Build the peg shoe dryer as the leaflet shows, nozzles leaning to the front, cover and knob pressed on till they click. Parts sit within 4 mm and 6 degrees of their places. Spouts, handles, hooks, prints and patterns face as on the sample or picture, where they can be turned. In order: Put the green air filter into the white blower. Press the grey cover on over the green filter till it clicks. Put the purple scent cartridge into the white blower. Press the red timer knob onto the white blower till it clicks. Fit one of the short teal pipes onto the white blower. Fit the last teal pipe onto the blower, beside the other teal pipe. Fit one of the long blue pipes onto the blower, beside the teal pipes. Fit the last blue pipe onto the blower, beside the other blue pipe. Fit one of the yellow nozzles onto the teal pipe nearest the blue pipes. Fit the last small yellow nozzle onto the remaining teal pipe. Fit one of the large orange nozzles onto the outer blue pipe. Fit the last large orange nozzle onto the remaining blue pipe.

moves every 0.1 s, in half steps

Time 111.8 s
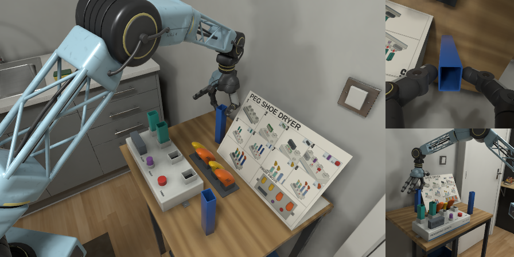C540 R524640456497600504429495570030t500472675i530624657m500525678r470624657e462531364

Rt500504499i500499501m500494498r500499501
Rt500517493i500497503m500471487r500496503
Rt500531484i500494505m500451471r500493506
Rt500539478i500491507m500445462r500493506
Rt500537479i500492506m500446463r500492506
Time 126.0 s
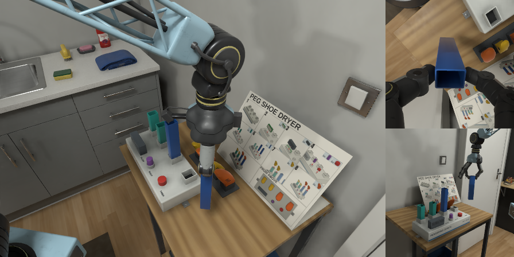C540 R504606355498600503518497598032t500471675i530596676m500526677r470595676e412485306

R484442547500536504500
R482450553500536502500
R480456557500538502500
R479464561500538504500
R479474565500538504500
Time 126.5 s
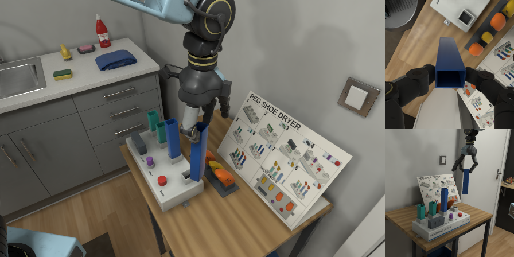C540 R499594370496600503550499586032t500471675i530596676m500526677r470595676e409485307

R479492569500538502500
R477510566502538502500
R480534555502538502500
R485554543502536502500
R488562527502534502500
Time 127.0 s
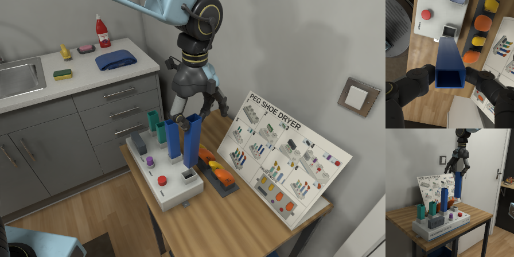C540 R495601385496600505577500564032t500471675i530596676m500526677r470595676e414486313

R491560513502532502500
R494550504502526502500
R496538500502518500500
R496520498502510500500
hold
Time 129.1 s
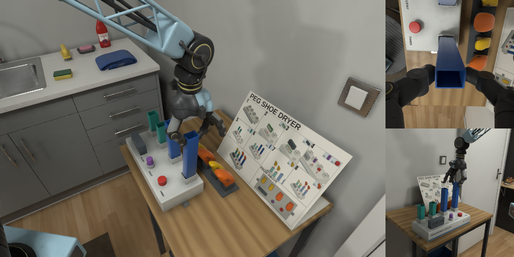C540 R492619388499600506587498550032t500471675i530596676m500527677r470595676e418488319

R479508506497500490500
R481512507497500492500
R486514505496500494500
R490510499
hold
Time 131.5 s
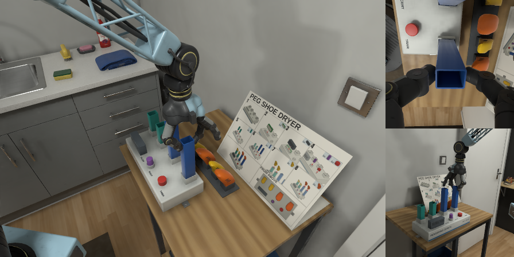C540 R489625390505600504587494550033t500471674i530596676m500527677r470595676e418488320

Rm500500501
hold
Rt500500499m500499500
Rt500499500m500500499
Rt500496500i500502499m500504499r500502499
Rt500493501i500515491m500506499r500515492
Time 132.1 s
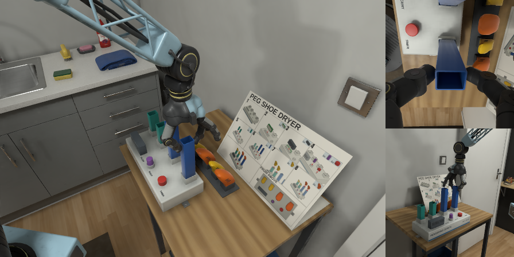C540 R489626390504600504587495550039t500468674i530596676m500530678r470595676e418489321

Rt500492502i500520488m500506500r500517491
Rt500495501i500520487m500503500r500516490
Rt500499501i500515489r500515489
Ri500510492r500513490
Ri500507494
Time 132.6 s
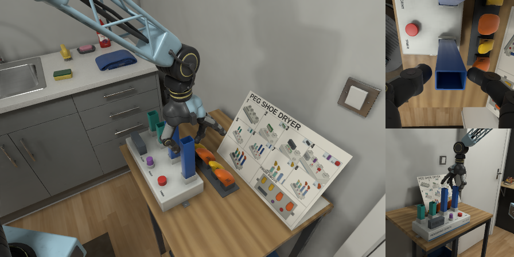C540 R489626389504600504587495550050t500462676i530620660m500535678r470619661e418489321

Rr500505496
hold
R496490498t500496500m500504501
R496468498t500493500m500507501r500501499
R500444502498498498500t500493500
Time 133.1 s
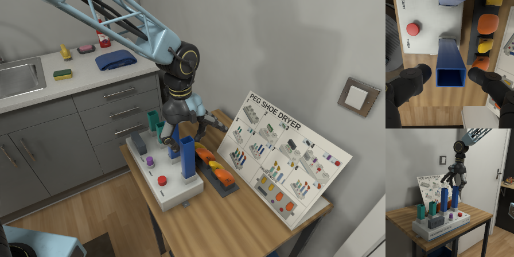C540 R489623389504600504587495550055t500460676i530624657m500538678r470624657e417488319

R505424508494496498500m500504500
R510412521490494495500
R513406535488494495500
R510416555488494495500
R504436577488492495500
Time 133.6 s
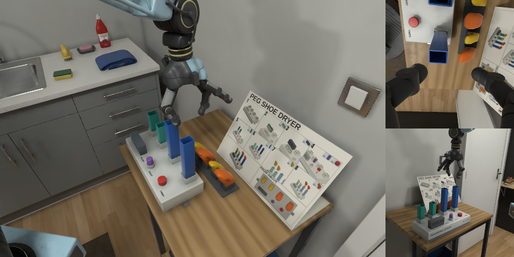C540 R492600397508600496584495554063t500456676i530624657m500542678r470625657e414487319

R495470592488492493500
R484506599486492493500
R479538597486492493500
R479562591488492493500
R480578577490492493500
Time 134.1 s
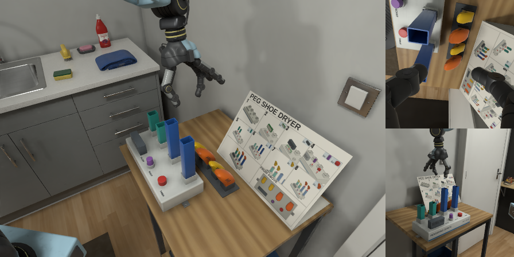C540 R489603421514598485580498560063t500456676i530624657m500542678r470625657e421495338

R483586567491492491500
R486592557491492491500e532550581
R488598547490492493500
R493604536490492493500
R496606528493492491500
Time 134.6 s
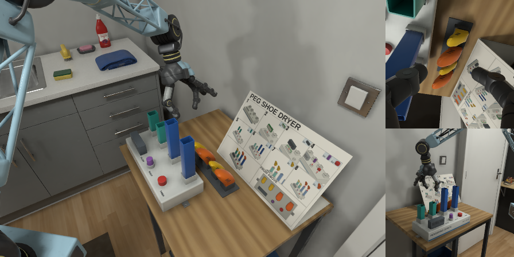C540 R487628436521595477575499566063t500456676i530624657m500542678r470625657e427507359

R501602514493492491500
R508594501492494493500
R510578495494494494500
R511560489496496494500
R507536488498496496500
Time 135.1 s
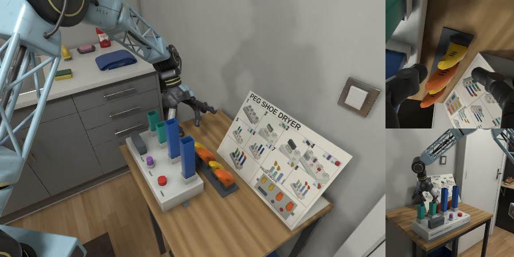C540 R490650437528592472572500570063t500456676i530624657m500542678r470625657e429518372

R501516492
hold
hold
hold
R498500500
R500504498
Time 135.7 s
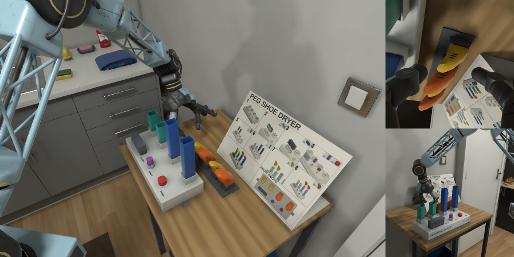C540 R490652437529591472571499571063t500456676i530624657m500542678r470625657e429518373

R507520492498502500500
R515540487
R525558486500502500500e535534521
R531566482500502500500e541540521
R535564485
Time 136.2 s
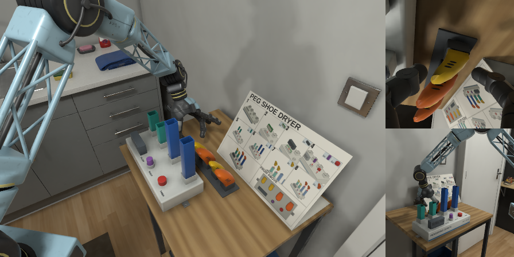C540 R496663434528591470572500569063t500456676i530624657m500542678r470625657e434524377

R529556490
R521542492
R513530491
R507518492
R500506496
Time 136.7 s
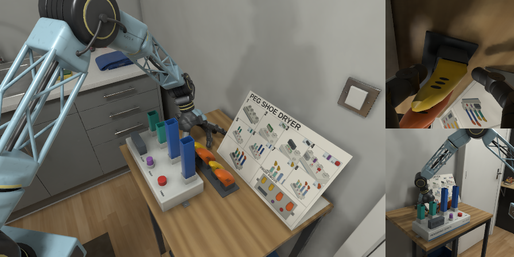C540 R501674432528591470572501569063t500456676i530624657m500542678r470625657e439530381

hold
hold
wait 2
Rt500503500m500496500
Rt500507500m500493500
Rt500510500m500490500
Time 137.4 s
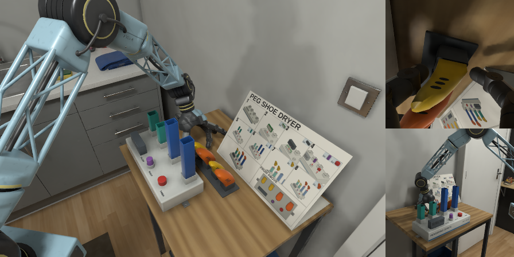C540 R501674432528591470572500569056t500459676i530624657m500538678r470625657e439530380

Rt500512500m500488500
Rt500512500m500488500
Rt500504499m500494498
Rt500516495i500496504m500474490r500495504
Rt500531487i500493505m500453475r500493506
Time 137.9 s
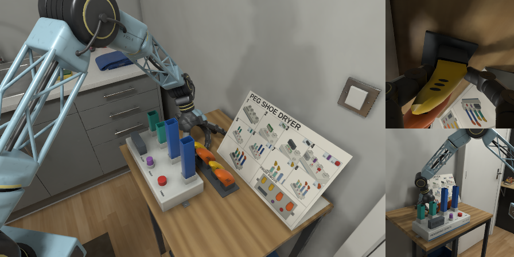C540 R501674432528591470572500569037t500468675i530623658m500528677r470622659e439530380

Rt500541480i500493506m500442464r500493506
Ri500492506m500443465r500492506
Rt500540481i500492506m500442465r500492506
Ri500492505r500492506
Ri500492505r500492505
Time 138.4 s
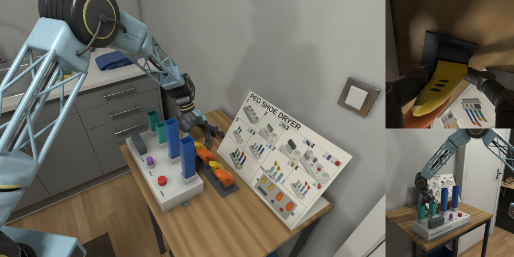C540 R501674432528591470572500569034t500470674i530610668m500528677r470611668e439530380

Ri500492505r500492505
Ri500492505r500492505
R498492500i500492505r500492505
R498478500i500491504r500492504
R496458502
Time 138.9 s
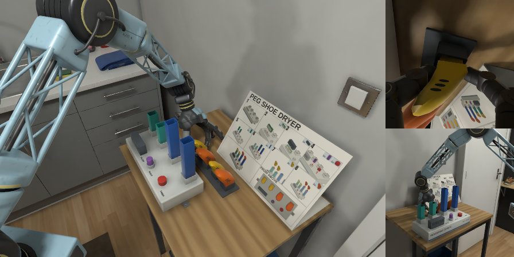C540 R501671432528591470572500569034t500470674i530598675m500528677r470599675e438529380

R496440504i500495502
R493424512502500502500r500497501
R487410517504500504500
R477404518504500506500e497466466
R461406513502500506500e493466465
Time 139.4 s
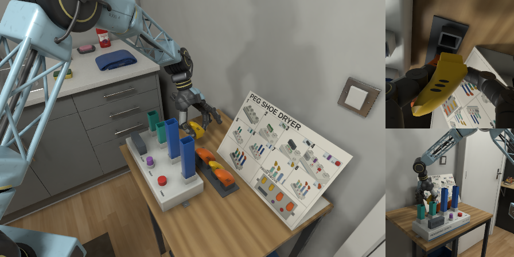C540 R497649436525593473572501570034t500470674i530595676m500528677r470595676e435519372

R447412508502500506500
R436418503502502506500
R424428498502502506500
R416440492502500506500
R415452487502500506500
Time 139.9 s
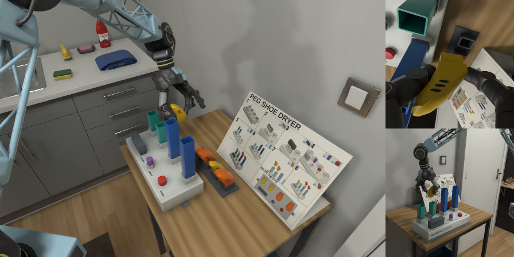C540 R479629436521595475572503570034t500470674i530595676m500528677r470595676e426508361

R419466484502500506500
R431484487
R449502488502502504500
R467508491
R484506495500500502500
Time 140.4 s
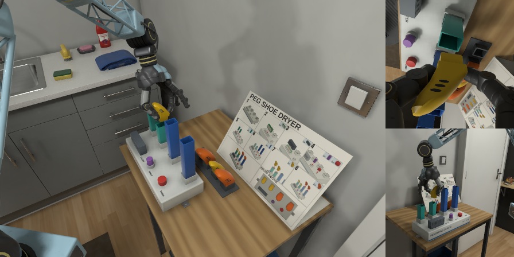C540 R465627433517596476572504569034t500470674i530595676m500528677r470595676e419502355

hold
R498500500
hold
R492504501500504498500
R483514507498510496500
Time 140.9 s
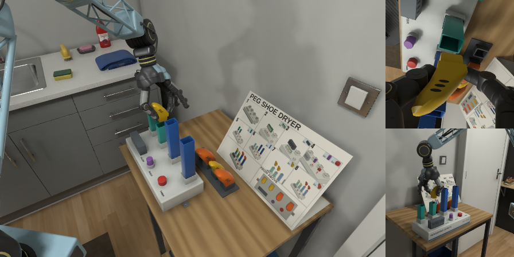C540 R464628434518595475573504568034t500470674i530595676m500528677r470595676e419502356

R481522511498510496500
R490526505
R496524500
R498518498
R498514498
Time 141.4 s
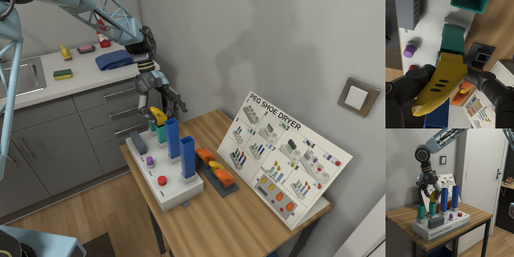C540 R463633435518595474575504565034t500470674i530595676m500528677r470595676e419505360

R500508496
R502502496500500498500
R502500498
R498502498498500496500
R496504498497500492500
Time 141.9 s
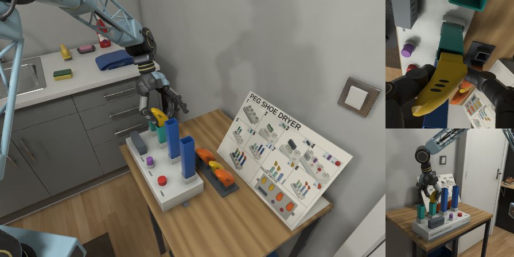C540 R463634435520594473576503565034t500470674i530595676m500528677r470595676e419505361

R492508501495500488500
R492510501495500488500
R492510501495500488500
R494510500497500490500e501512516
R494510500e505510512
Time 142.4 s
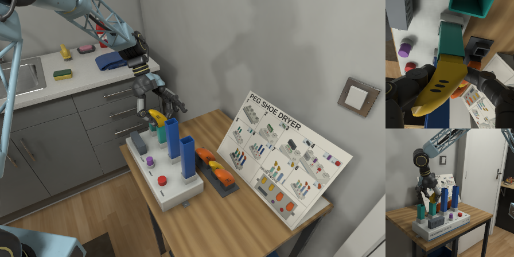C540 R462636435529591470576497565034t500470674i530595676m500528677r470595676e415507364

R496508498498500498500e507508511
hold
hold
hold
R498512496
R500518494
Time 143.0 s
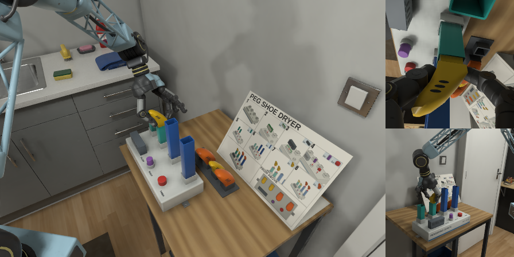C540 R462637435530590469576497565034t500470674i530595676m500528677r470595676e415507365

R500522496
R500522496
R498522496
R498520496
R498516498
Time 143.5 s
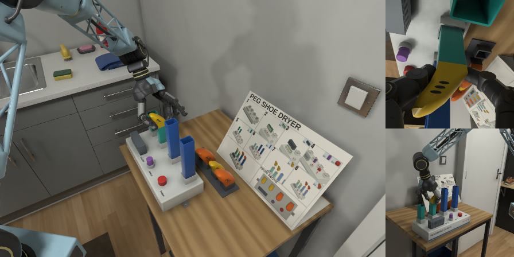C540 R462640435530590469576497565034t500471674i530595676m500528677r470595676e416508367

hold
R500510498
R500504496
R500504496
hold
hold
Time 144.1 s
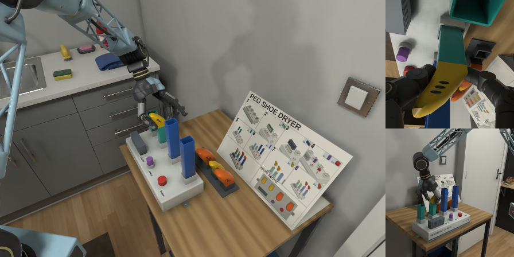C540 R462640435530590469576497565035t500470674i530595676m500528677r470595676e416508367

Rt500521493m500467487
Rt500501500m500499500
Rt500499500m500500501
hold
Rm500499500
hold
Rm500498499
Rt500476501i500493501m500520501r500494501
